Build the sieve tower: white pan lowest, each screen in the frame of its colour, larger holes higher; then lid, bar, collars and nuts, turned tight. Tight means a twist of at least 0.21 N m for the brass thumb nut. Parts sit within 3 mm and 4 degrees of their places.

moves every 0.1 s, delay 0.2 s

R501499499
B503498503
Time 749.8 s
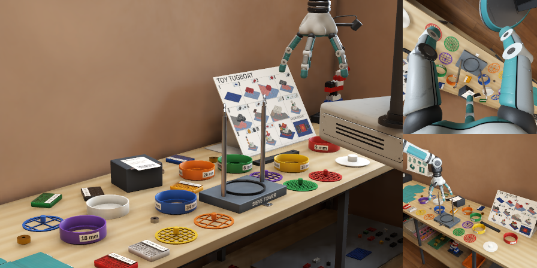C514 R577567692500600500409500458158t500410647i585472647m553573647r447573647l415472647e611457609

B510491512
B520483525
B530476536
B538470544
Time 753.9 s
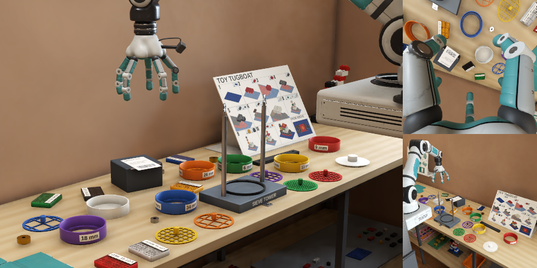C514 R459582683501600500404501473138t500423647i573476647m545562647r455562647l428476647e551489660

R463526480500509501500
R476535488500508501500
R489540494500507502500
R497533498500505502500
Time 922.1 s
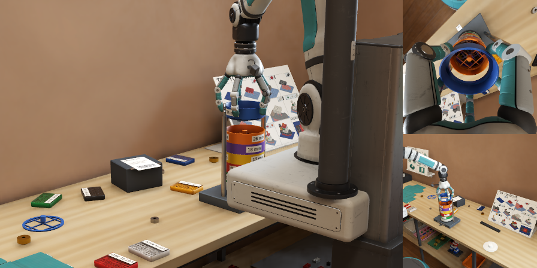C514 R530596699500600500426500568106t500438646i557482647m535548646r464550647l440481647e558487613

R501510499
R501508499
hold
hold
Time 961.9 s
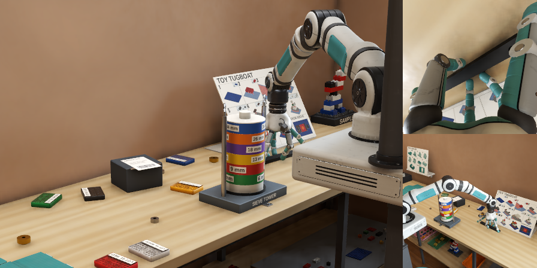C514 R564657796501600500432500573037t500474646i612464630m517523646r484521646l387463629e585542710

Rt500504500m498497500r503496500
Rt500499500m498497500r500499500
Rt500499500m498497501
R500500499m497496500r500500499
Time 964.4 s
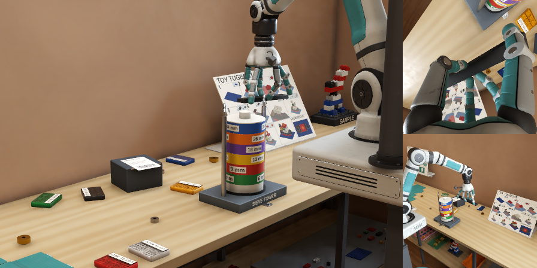C514 R545592743501600500429500570026t500478646i590471645m512517646r488517646l410471645e589489660

R486469460500498501500
R486470459
R486474458499499500500
R485479456
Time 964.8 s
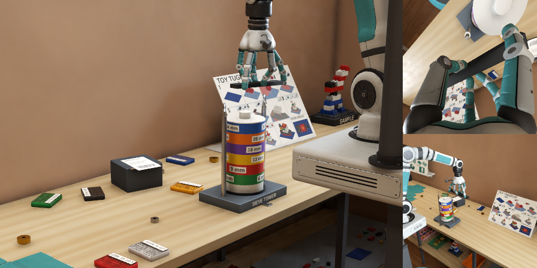C514 R539578725500600501428499569026t500478646i589471645m512517646r488517646l411471645e594484645

R485487456m498492497
R486496458499499500500
R489504467
R493509478
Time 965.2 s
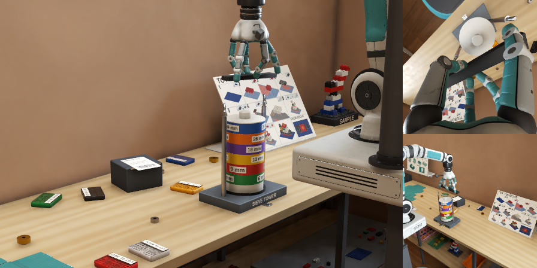C514 R532573706500600501427500568026t500478646i589471645m512517646r488517646l411471645e600483635

R497512488
R499513495
R500508499
R501502500
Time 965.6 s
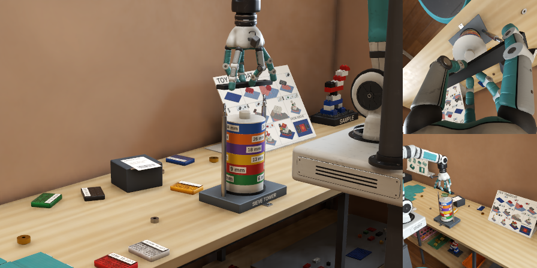C514 R530578699500600500427500568026t500478646i589471645m512517646r488517646l411471645e600482633

hold
hold
hold
Rt500510496m498492496r503490495
hold
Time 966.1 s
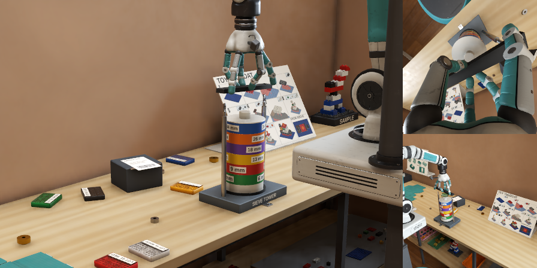C514 R530579699500600500427500568026t500478646i589471645m512517646r488517646l411471645e600482634

R502499501
hold
Rt500512494m498494497r502492496
hold
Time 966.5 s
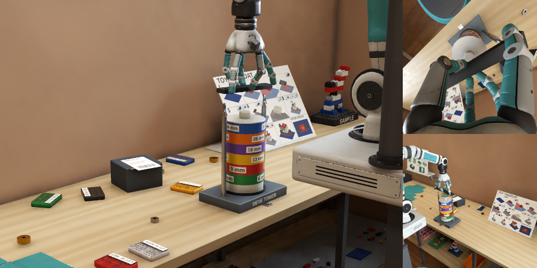C514 R530579699500600500427500568026t500477647i589471645m512516646r488516645l411471645e600482634

hold
R501505501500499500500
R500511501
R500511500
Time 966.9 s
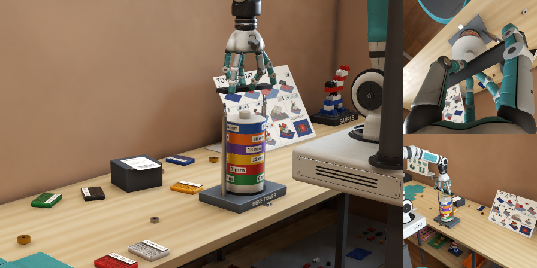C514 R530580699500600500426500567026t500477647i589471645m512516646r488516645l411471645e600483634

R501510500
R502508500
R502506500
R501503500
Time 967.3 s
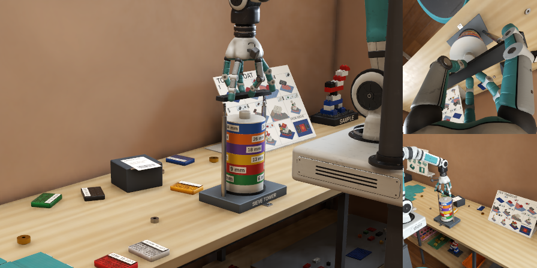C514 R530584699501600500426500567026t500477647i589471645m512516646r488516645l411471645e599483635

hold
Rm499493497r502491496
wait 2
R501504500
R501509500
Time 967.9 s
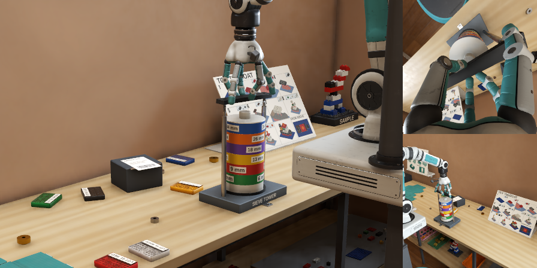C514 R530586699500600500426500567026t500477647i589471645m512516646r488516645l411471645e598483636

R501511500
R501511500
R502511500
R502510500
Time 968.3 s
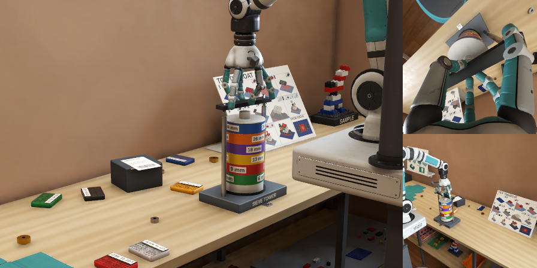C514 R529591699501600500426500567026t500477647i589471645m512516646r488516645l411471645e596483637

R501505500
hold
hold
Rt500509496m500495498r501493497
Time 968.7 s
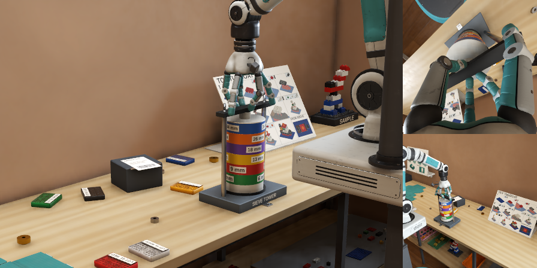C514 R530593699500600500426500567026t500477647i589471645m512516646r488516645l411471645e596483638

R501499500t500503498m500498499r500498499
Rt500499500m500501500r500501500
hold
Rm501501500r499500500
Rt500499500r499500500
Rt500497500m503502500r497502500
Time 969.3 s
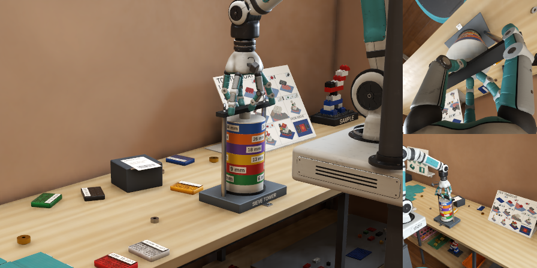C514 R529593699500600500426500567029t500475647i589471645m513518646r488517646l411471645e596483638

R501498500t500493500i508498496m505506500r495506500l492497496
R501492500t500490499i513496492m506509500r493510500l485495491
R501485500t500492500i513496492m506509501r494509501l484495490
R501474499i513496491l485495490
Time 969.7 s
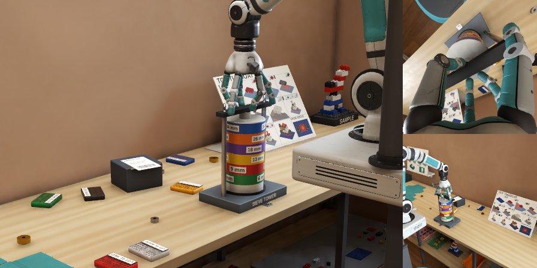C514 R529592699500600500426500567042t500469647i595469642m517523646r483522646l404469641e596483638

R499464498i511496492l490497492
R490461491i509497493l494498495
R478465482i505498495l497499497
R467478474l498499498
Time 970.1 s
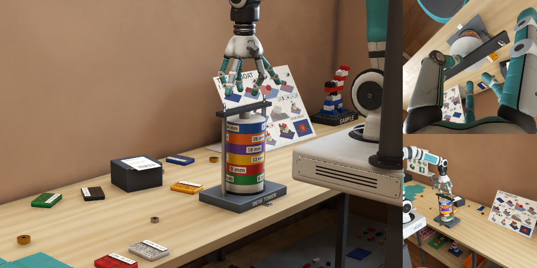C514 R527578697500600500426500567054t500464647i610464632m521528647r479528646l390464631e600483634

R461492470i502499498
R459501468i502499498
R459505468
R460510468i502500498
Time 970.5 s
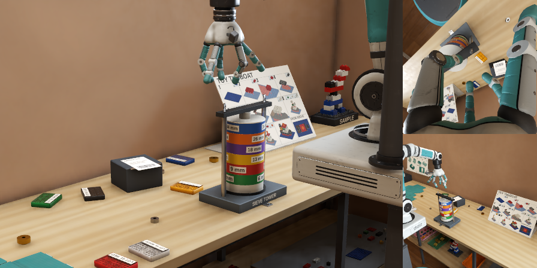C514 R511573684501600501426500567054t500464647i611464631m521528647r479528646l388463629e595483635

R462515469
R464521471i501500499
R466526473
R468531475
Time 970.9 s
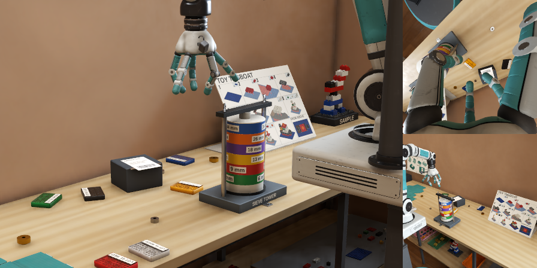C514 R493579670501600501426501567054t500464647i613464629m521529647r479528646l388463629e584485637

R470535476
R474540479
R478543482
R483545485
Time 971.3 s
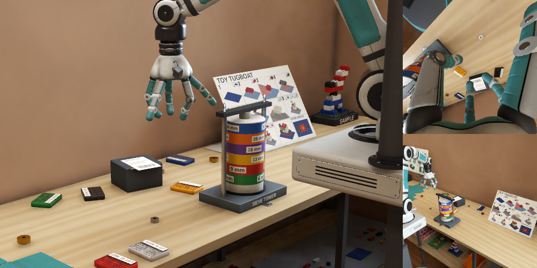C514 R479595659501600500426501567054t500464647i613464629m521529647r479528646l388463629e569491638

R486548488
R490550491
R493550494
R497548497
